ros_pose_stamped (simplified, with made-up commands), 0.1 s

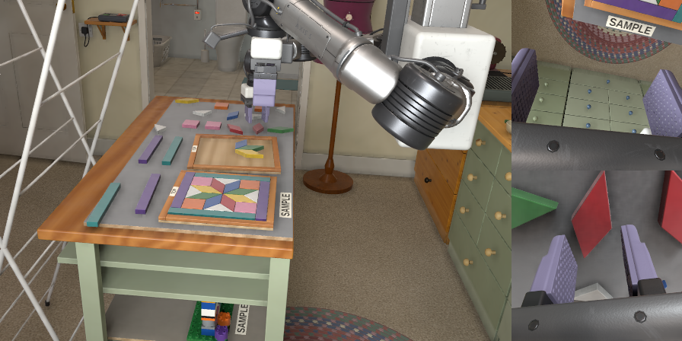R 430 -225 906, 0 0 -100, 95 31 0, 41. L 419 368 1156, 0 0 -100, 0 -100 0, 94. Base. Camera 431 1311 1419, 0 -91 -41, -100 -2 5
right_pose: {position: {x: 0.4304, y: -0.2253, z: 0.9058}, orientation: {x: -0.586, y: -0.810, z: -0.002, w: 0.002}}
right_gripper: {position: 0.0413}
left_pose: {position: {x: 0.4194, y: 0.3685, z: 1.1560}, orientation: {x: -1.000, y: 0.000, z: 0.000, w: 0.000}}
left_gripper: {position: 0.0940}
base: {forward: 0.0000, left: 0.0000, turn_left: 0.000}

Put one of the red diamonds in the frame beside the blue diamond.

right_pose: {position: {x: 0.4304, y: -0.2253, z: 0.8928}, orientation: {x: -0.590, y: -0.808, z: -0.002, w: 0.002}}
left_pose: {position: {x: 0.4194, y: 0.3686, z: 1.1558}, orientation: {x: -1.000, y: 0.000, z: 0.000, w: 0.000}}
